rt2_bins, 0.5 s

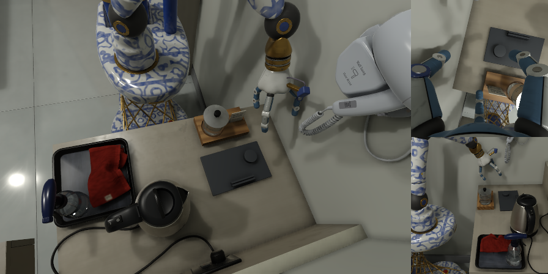R 441 352 142, 48 13 -87, -19 -95 -24, 116, tips 0 -66 147, 57 33 147, -57 33 147. Base. Camera 659 7 673, -33 23 -92, 26 96 14

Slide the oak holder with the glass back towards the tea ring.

0 129 131 114 128 128 128 46 128 128 128 128 128 128 128 128 128 128 128 128
